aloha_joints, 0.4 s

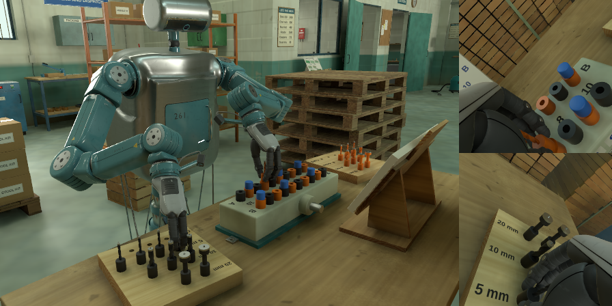R joints 32 42 -17 108 17 -93 55, 533 -387 848, 0 -1 -100, 81 -59 0, 10, tips 15 34 123, 24 60 125, 6 60 125. L joints 77 -1 -72 86 31 -91 65, 537 -86 915, 0 0 -100, -99 16 0, 10, tips 15 -34 124, 24 -59 125, 6 -58 125. Torso joints 257. Base. Camera 1075 -812 1238, -65 71 -28, 74 67 -2
[1.347, -0.015, -1.250, 1.500, 0.538, -1.589, 1.135, 0.10, 0.015, -0.034, 0.124, 0.024, -0.059, 0.125, 0.006, -0.058, 0.125, 0.560, 0.726, -0.293, 1.885, 0.290, -1.630, 0.958, 0.11, 0.015, 0.034, 0.123, 0.024, 0.060, 0.125, 0.006, 0.060, 0.125, 0.257, 0.000, 0.000, 0.000]

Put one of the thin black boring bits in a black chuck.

[1.350, -0.016, -1.247, 1.499, 0.541, -1.590, 1.134, 0.13, 0.015, -0.032, 0.124, 0.025, -0.061, 0.125, 0.006, -0.060, 0.125, 0.624, 0.727, -0.284, 1.926, 0.320, -1.727, 0.941, 0.00, 0.017, 0.048, 0.118, 0.022, 0.051, 0.122, 0.006, 0.053, 0.121, 0.257, 0.000, 0.000, 0.000]
